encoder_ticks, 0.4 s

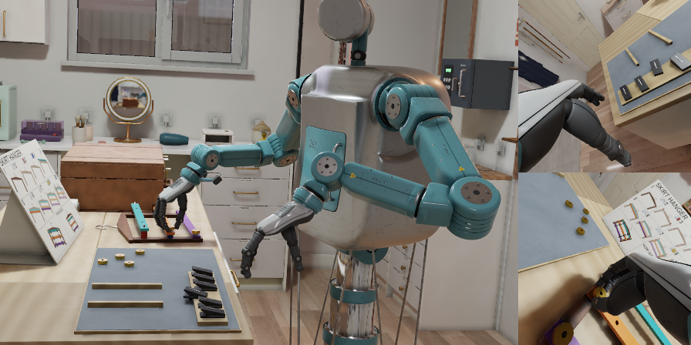R joints -18 50 7 116 39 -54 13, 375 -404 50, 1 -3 -100, 100 9 0, 19, tips 15 30 125, 24 62 125, 7 64 126. L joints 3 57 -17 135 28 -76 46, 380 291 125, 0 0 -100, -100 0 0, 96, tips 15 12 123, 21 -106 124, 4 -106 125. Torso joints 410. Base. Camera 983 1526 530, -41 -90 -15, -91 41 5
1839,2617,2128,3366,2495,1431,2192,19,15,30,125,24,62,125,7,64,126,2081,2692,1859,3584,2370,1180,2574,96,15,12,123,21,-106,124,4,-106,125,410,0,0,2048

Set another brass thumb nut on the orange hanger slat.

1836,2633,2148,3393,2510,1404,2206,26,15,25,125,24,68,125,7,70,126,2081,2692,1859,3584,2370,1180,2574,96,15,12,123,21,-106,124,4,-106,125,410,0,0,2048
